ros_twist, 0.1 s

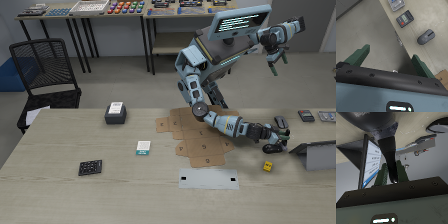R 729 -122 99, 42 83 -36, -89 45 0, 24. L 440 168 277, 41 30 -86, 16 -95 -26, 110. Base. Camera 1174 -1159 1169, -63 41 -66, 59 81 -6

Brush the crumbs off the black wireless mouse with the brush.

right_twist: {linear: {x: -0.014, y: 0.020, z: 0.073}, angular: {x: 0.00, y: 0.00, z: 0.00}}
right_gripper: {position: 0.000}
left_twist: {linear: {x: 0.000, y: 0.000, z: 0.000}, angular: {x: 0.00, y: 0.00, z: 0.00}}
left_gripper: {position: 0.110}
cmd_vel: {linear: {x: 0.000, y: 0.000}, angular: {z: 0.00}}
